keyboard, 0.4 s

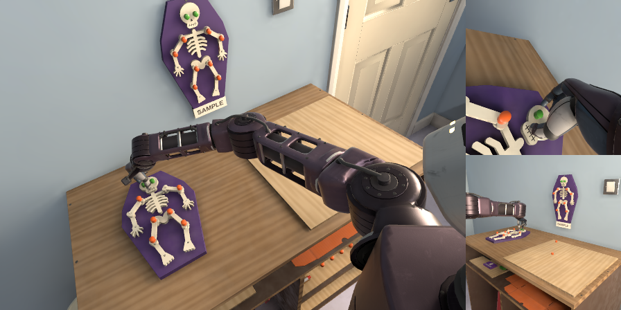R -361 603 537, 0 100 -1, -80 0 61, 22, tips 12 15 104, 12 63 105, 6 36 61, -8 35 55, -18 33 49. Base. Camera 640, -9 69 72, 99 13 0

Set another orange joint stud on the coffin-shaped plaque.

> d4 r23 q1 ring 0 -1 1
